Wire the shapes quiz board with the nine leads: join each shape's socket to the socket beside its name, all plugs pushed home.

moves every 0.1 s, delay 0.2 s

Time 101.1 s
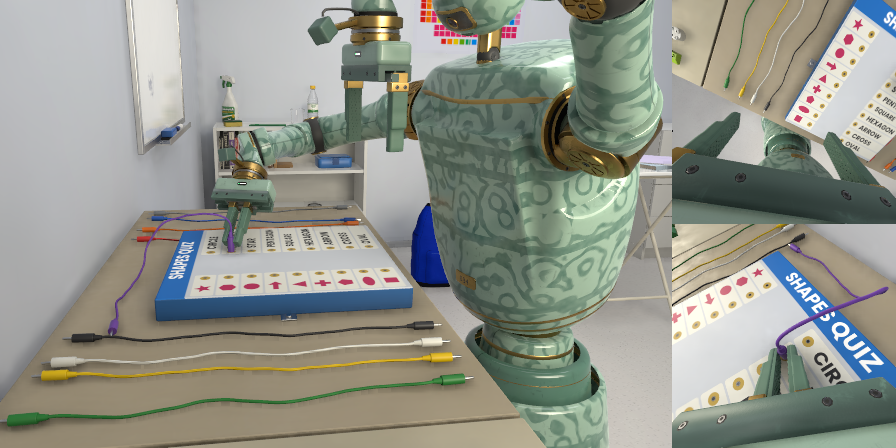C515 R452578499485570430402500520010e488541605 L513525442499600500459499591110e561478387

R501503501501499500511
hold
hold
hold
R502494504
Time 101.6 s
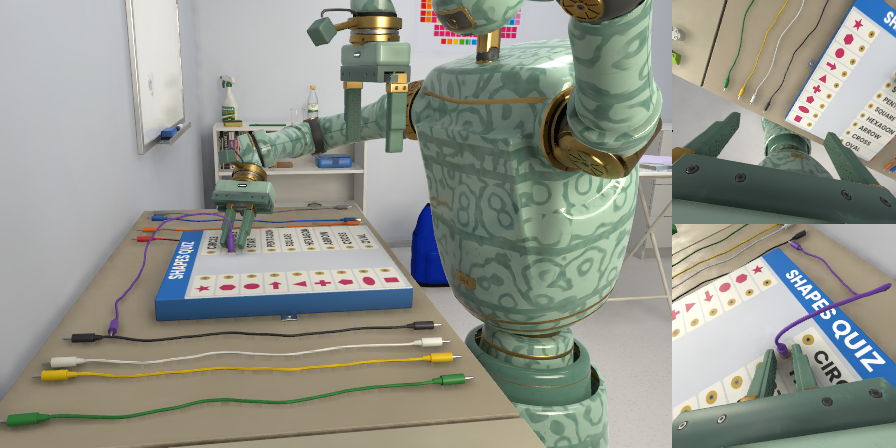C515 R453579499486570430402500519021e488541604 L513525442499600500459499591110e561478388

R503486513
R504476518
R505467519
R503465514500500499500
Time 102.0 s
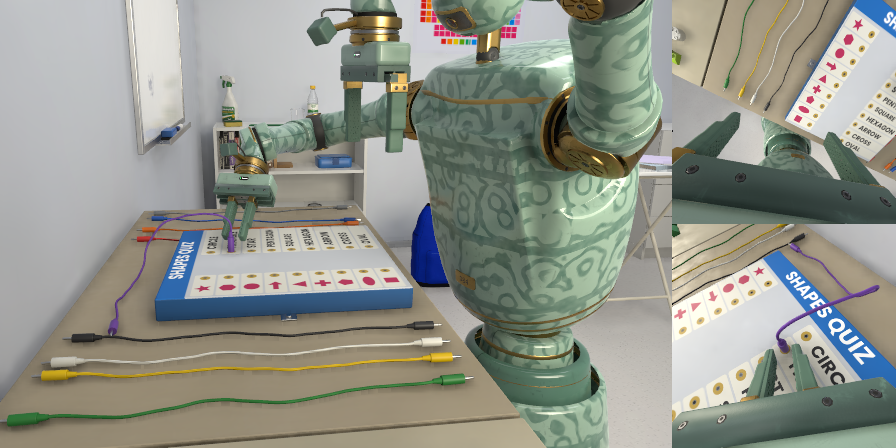C515 R454573504486570430402499519021e490537609 L513525442499600500459499591110e561478388

R501470504
R500480498
R500491498500500500500
hold
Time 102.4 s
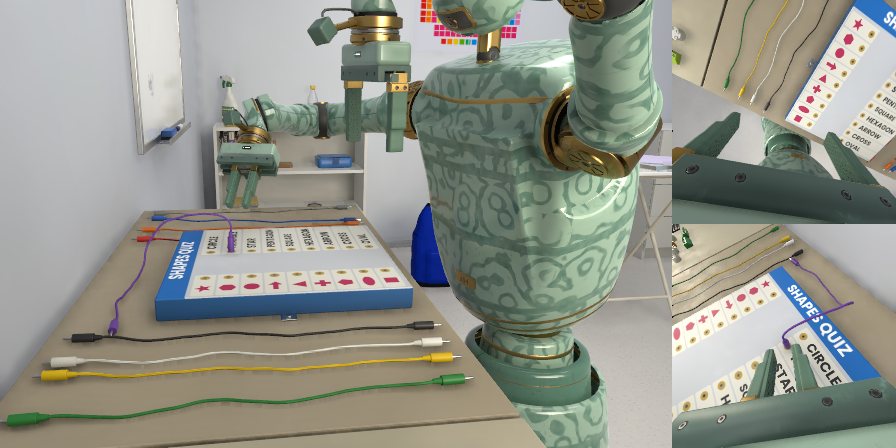C515 R454560507486570430402500520021e491532611 L513525442499600500459499591110e561478388

hold
R501500500
R501497500 L501497500
R501490500e502496499 L502491501e507486504
R501482501500500501500e504490498 L502483501500500501500e511474507
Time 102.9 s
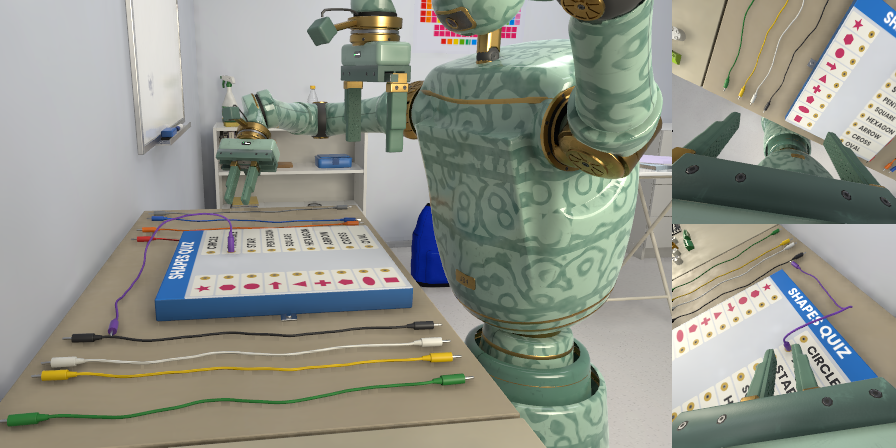C515 R454560507486571430402500520021e491532611 L513525442499600500459499591110e561478388

R502476501e505485498 L503475501e511470508
R502473500e503484497 L502473501e510470509
R500475500e503484497 L500475500e509472509
R500478500e503484497 L500477500e507475507
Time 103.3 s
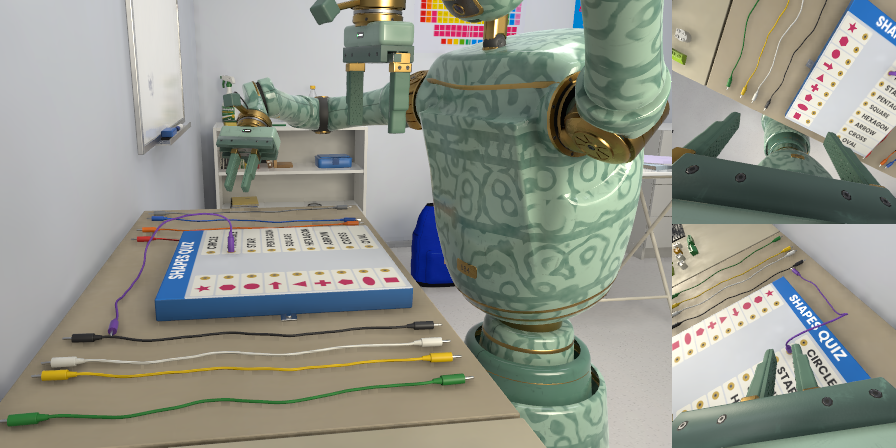C515 R455551507485570430402499520021e492526610 L514516442498600500459499591110e566465391

R501479500e503483497 L501478500e506477506
R501481500e503484497 L500481500e505478506
R500483500e503486497 L499483499e504480506
R499485499e503487497 L499485499e503482504
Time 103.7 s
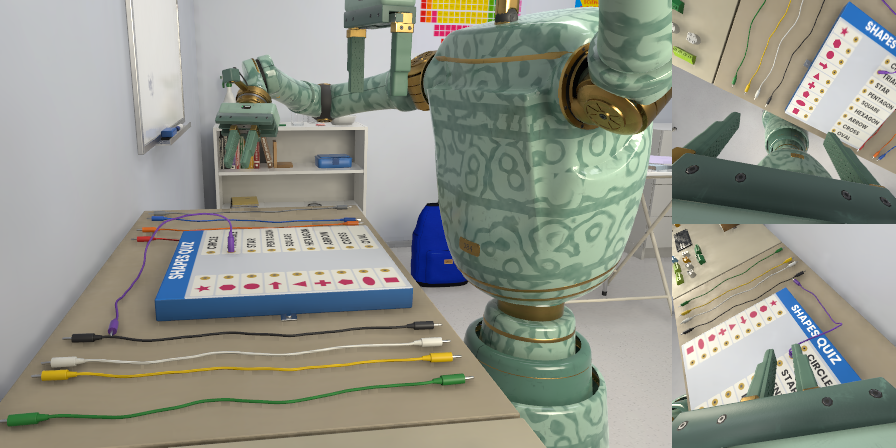C515 R455540507486570430402499520021e494518608 L514506442498600500459499591110e569455394

R500492499e503490497 L500492500500500499500e501486503
R500499500500500499500e502497498 L500498500
hold
hold
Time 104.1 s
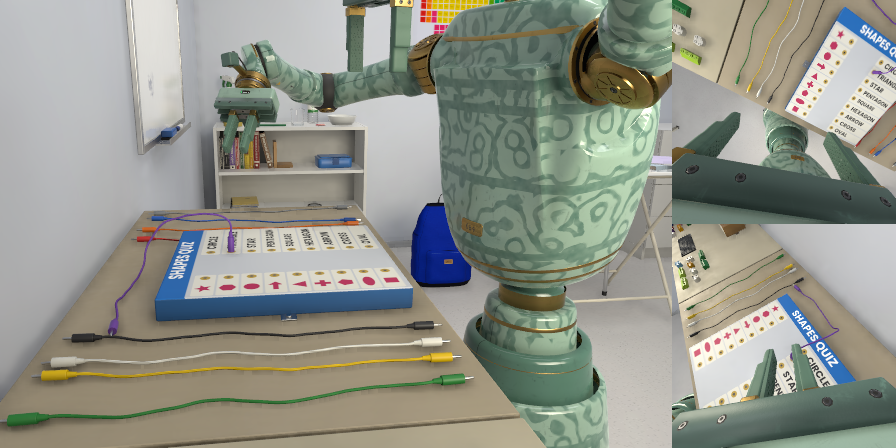C515 R455536507486570430402500520021e495514607 L513501442499600500459500591110e570449396

hold
hold
B500501497
B500503490
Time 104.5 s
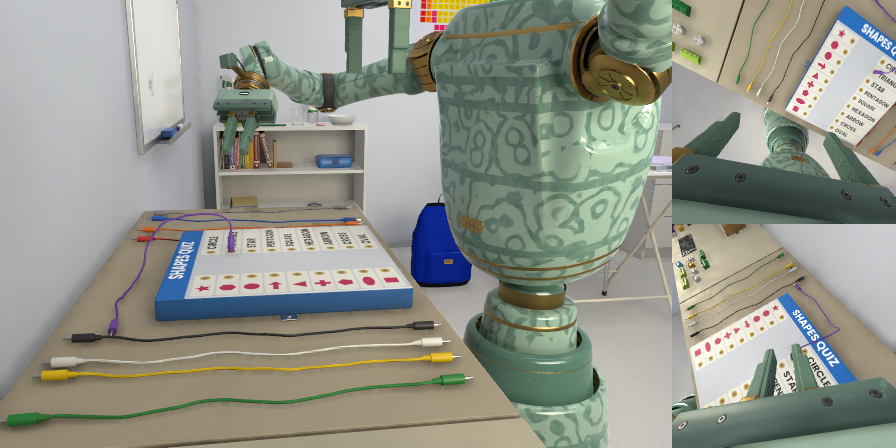C515 R454536507486571430402500520021e495515607 L513502442500600500459500591110e570449396

B499507479
B498511467
B498514458
B499517449
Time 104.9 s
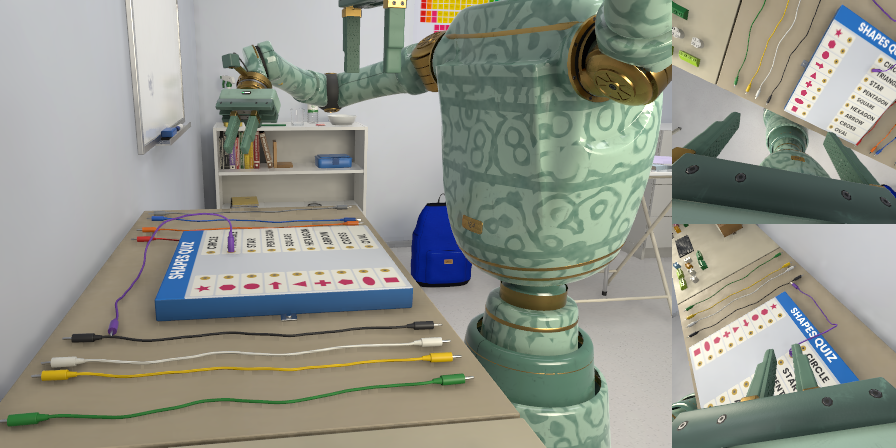C515 R455536512483571431403500524021e503515611 L511502444500600500463500593110e564449395

B499520441
B498522434
B498523429
L501499500 B499524425
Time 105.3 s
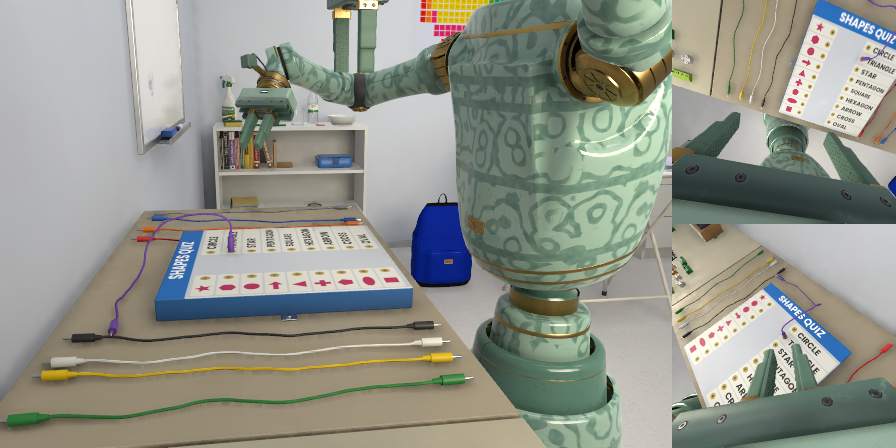C515 R461536528472571435408500540021e525515619 L504502453500600500479500598110e547449396

B499525424
B498525425
B498525426
B498523429
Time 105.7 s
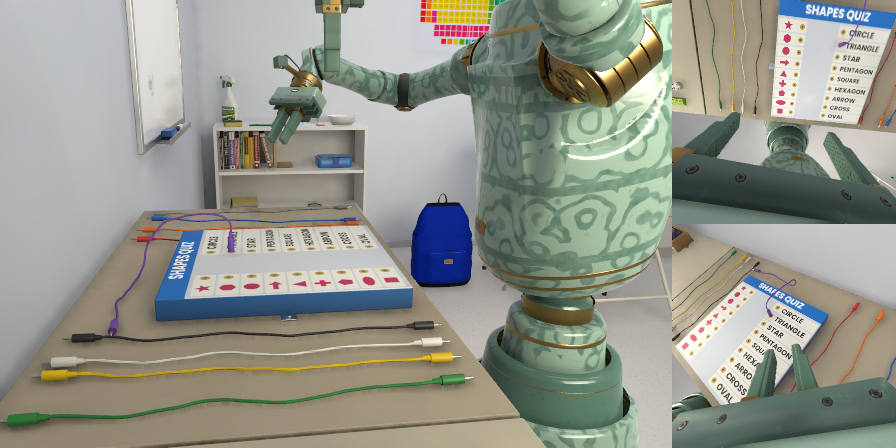C515 R473536550458570443420500560021e557515623 L498502466500600500503500600110e526449401

B498521435
B499520441
B499517448
B499513458
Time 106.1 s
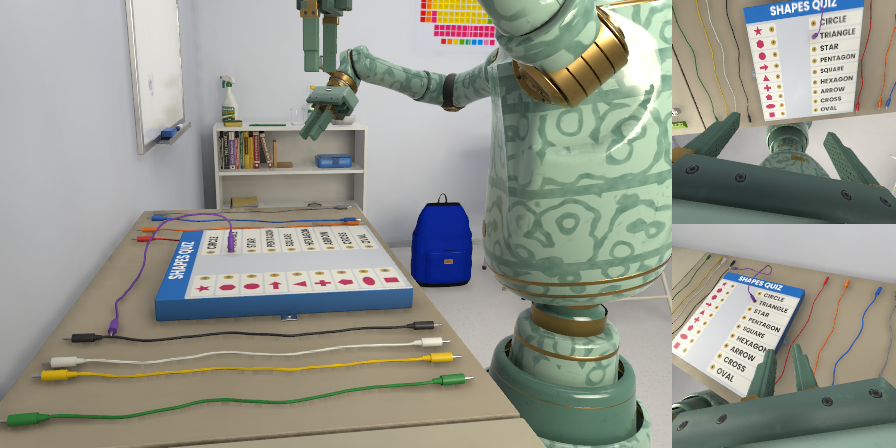C515 R488536567446570453435500576021e585515620 L495501479500600500524500597110e509449409

B499510468
B499507479
B499504490
hold
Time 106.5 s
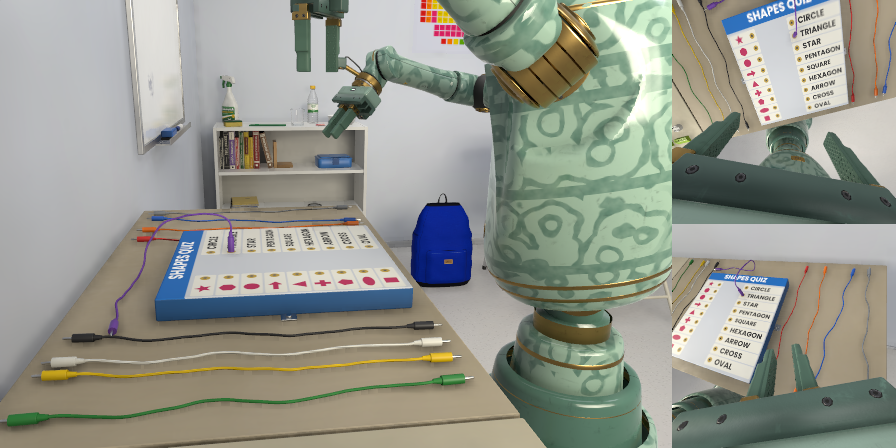C515 R498536575441570460444500583021e598515617 L494501487500600500535500594110e501449415

hold
hold
hold
hold
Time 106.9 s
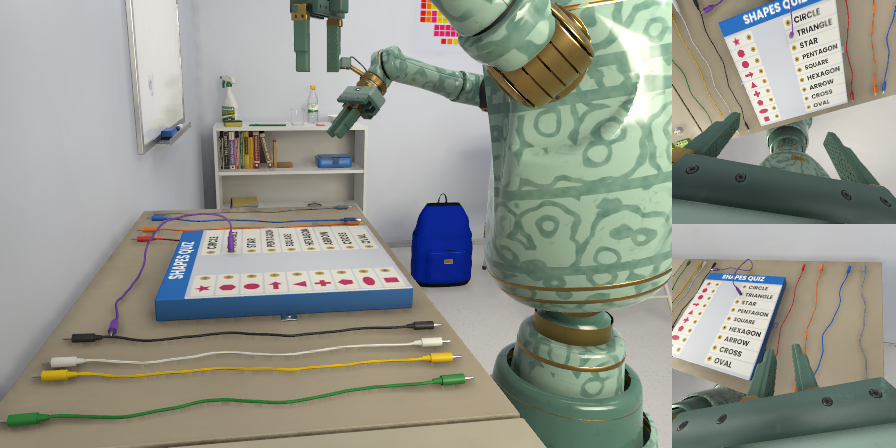C515 R499536575441570461445500584021e599515616 L494501488500600501536500593110e501449415

L489500491500505500460
L476500482499511500460
L465500475499517499460
L459500471499522499460
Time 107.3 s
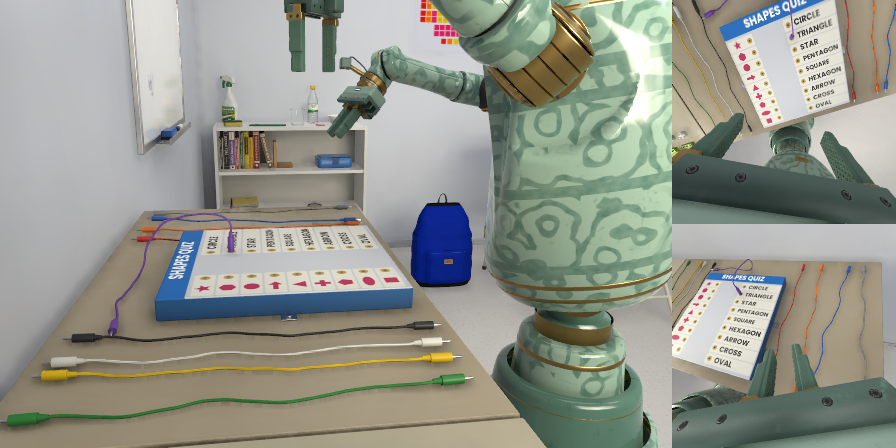C515 R499536575441570461445500584021e599515616 L489501484500600500544500590071e500451412

L458500470499525499469
L458500470498526498500
L459500470497526498500
L460500471497526498500
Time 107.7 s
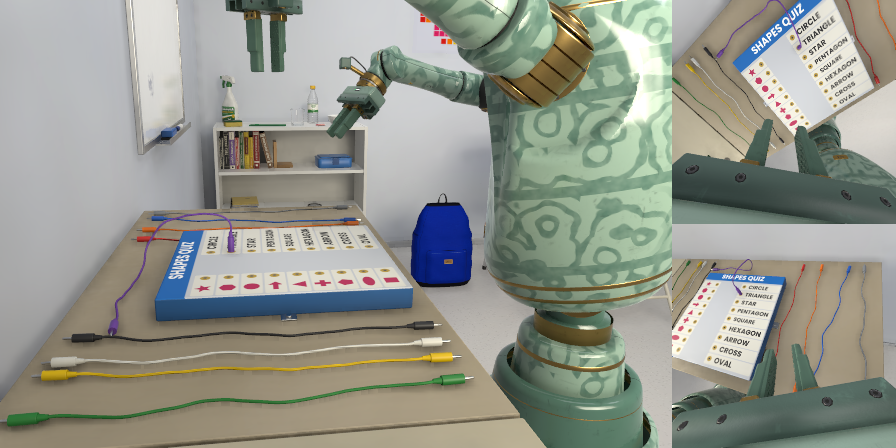C515 R499536575441570461445500584021e599515616 L470501470502600498573499568030e496460405

L461505472496526498500
L462513473494526498500
L465525475492526499500
L469536478491525499500e489526505
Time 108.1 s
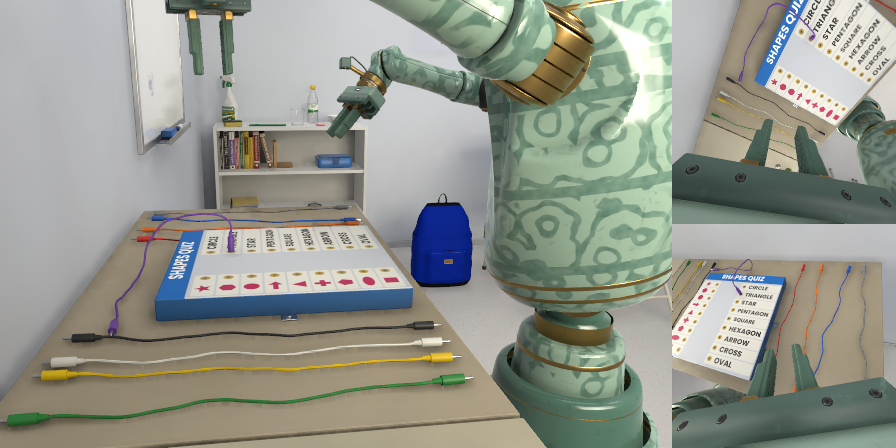C515 R499536575441570461445500584021e599515616 L453504457504599491594499534030e492468406

L472545480490524499500e490529505
L474551482488523500500e490536505
L477553484487520502500e491538505
L479554486486518503500e493539506
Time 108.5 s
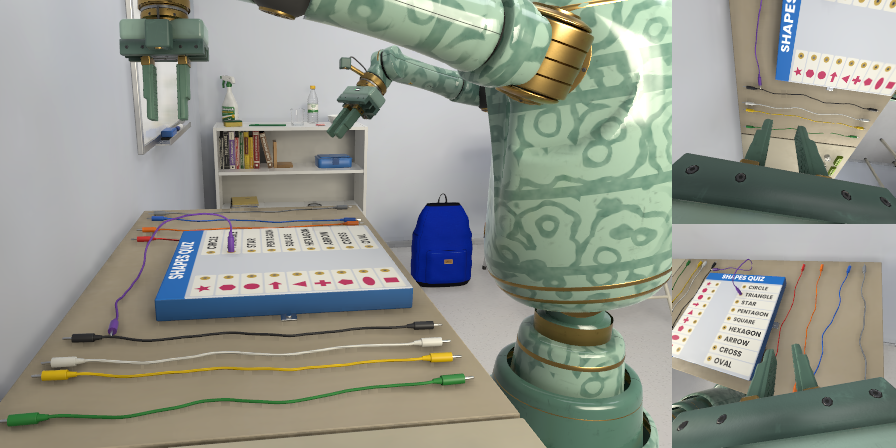C515 R499536575441571461445500584021e599515616 L440524448501597475600499498030e487481408

L481554487486515503500
L481556487485512504500
L481555487485510505500
L482555488486508506500
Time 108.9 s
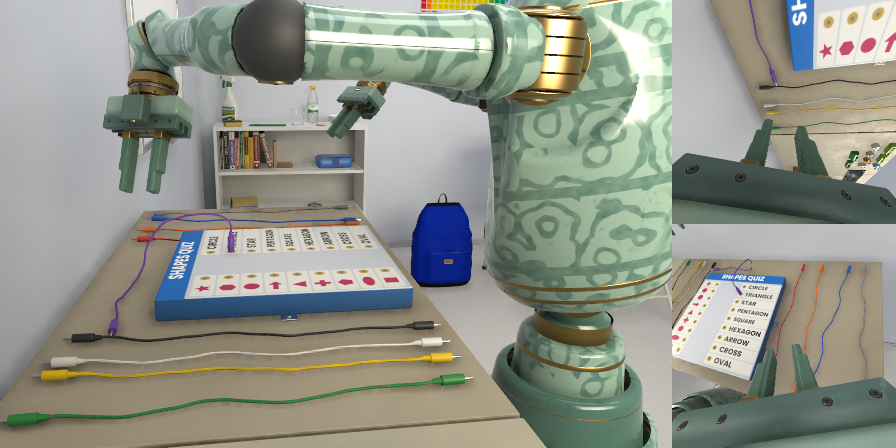C515 R499536575441571461445500584021e599515616 L431548441490589455597499476030e485498411

L483555489488506506500
L485552491489504505500
L490543494492503504500
L495532498496502503500
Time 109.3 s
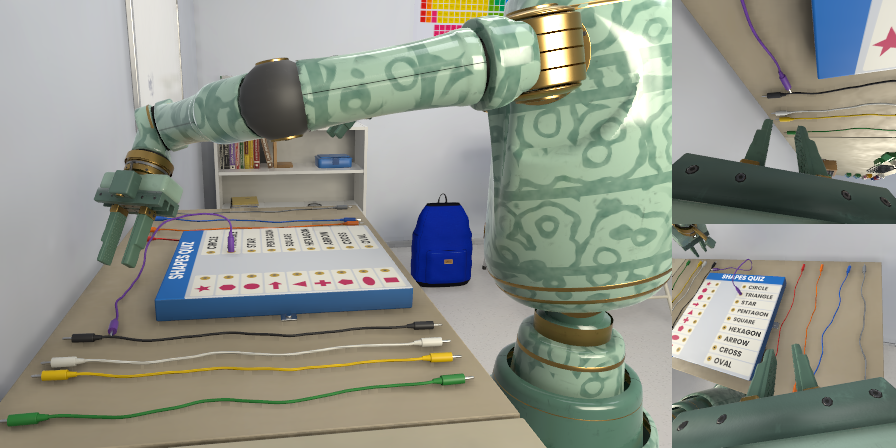C515 R499536575441571461445500584021e599515616 L423572435480577440595499468030e485513420

L498516500
L499504501
L500500501
hold
